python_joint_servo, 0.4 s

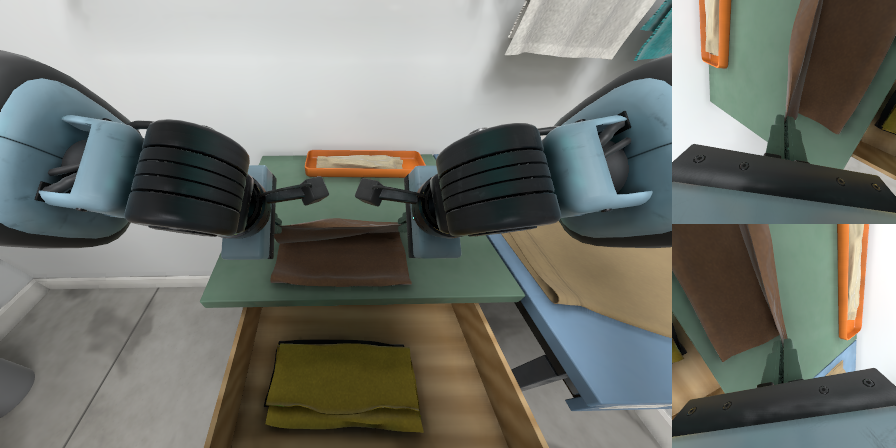R joints 152 36 -105 129 70 -79 6, 509 -119 887, 60 1 -80, 80 1 60, 2. L joints 149 34 -100 128 70 -83 7, 504 104 890, 59 -2 -81, -81 0 -59, 2. Torso joints 255. Base. Head 0 45. Camera 240 0 1157, 71 0 -71, 0 -100 0
right.servo_j([2.656, 0.622, -1.827, 2.257, 1.215, -1.385, 0.103])
right.gripper.move(0.002)
left.servo_j([2.592, 0.588, -1.743, 2.242, 1.218, -1.446, 0.122])
left.gripper.move(0.002)
torso.move(0.255)
base.move(0.000, 0.000, 0.000)
head.move(-0.002, 0.785)

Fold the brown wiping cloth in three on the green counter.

right.servo_j([2.622, 0.618, -1.865, 2.403, 1.068, -1.439, 0.268])
right.gripper.move(0.004)
left.servo_j([2.575, 0.566, -1.795, 2.380, 1.096, -1.489, 0.296])
left.gripper.move(0.003)
head.move(-0.003, 0.783)
